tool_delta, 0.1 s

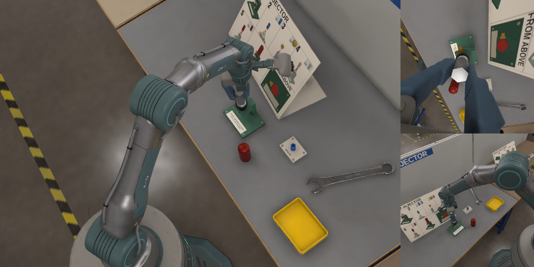R -91 1497 814, 0 100 0, 100 0 2, 26. Base. Camera 1680, -14 90 41, 99 16 0

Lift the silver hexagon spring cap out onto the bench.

R504499501500500467491 B500500500
